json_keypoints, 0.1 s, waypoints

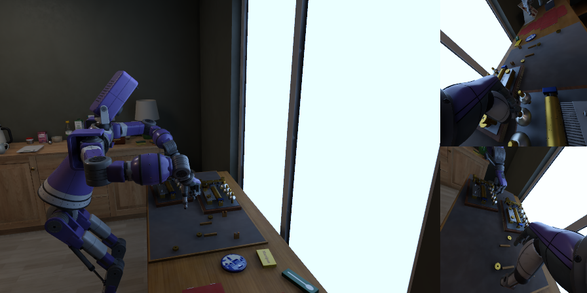R 469 -430 207, 1 0 -100, 54 84 0, 47, tips 15 4 124, 15 89 126, 7 43 74, -10 40 66. L 491 35 110, 1 0 -100, -63 78 -1, 0, tips 14 -43 123, 24 -48 125, 5 -48 124, -10 -42 58. Base. Camera 316 -1504 748, 25 93 -27, 97 -26 0
{"right": {"points": [468.0, -429.3, 326.5, 450.4, -458.2, 206.6, 486.8, -401.5, 206.5], "thumb": [15.0, 4.0, 124.3], "index": [15.1, 89.3, 125.6], "middle": [6.5, 43.3, 74.1], "ring": [-9.9, 40.2, 65.7]}, "left": {"points": [489.5, 35.1, 230.5, 484.7, 42.3, 110.4, 497.3, 26.8, 110.6], "thumb": [14.3, -43.2, 123.1], "index": [24.0, -48.1, 124.7], "middle": [4.8, -47.7, 123.7], "ring": [-10.2, -42.1, 58.3]}, "base": [0.0, 0.0, 0.000]}

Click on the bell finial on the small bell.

{"right": {"points": [470.3, -429.4, 325.8, 452.7, -457.7, 205.8, 488.6, -401.9, 205.7], "thumb": [14.9, 4.6, 124.2], "index": [15.2, 89.5, 125.6], "middle": [6.6, 43.3, 74.2], "ring": [-10.0, 40.6, 64.8]}, "left": {"points": [490.7, 35.1, 214.9, 484.6, 42.9, 94.9, 497.0, 27.2, 94.9], "thumb": [15.9, -50.4, 121.5], "index": [22.3, -42.6, 123.1], "middle": [6.0, -44.3, 123.4], "ring": [-10.1, -42.5, 57.1]}, "base": [0.4, -0.4, 0.000]}
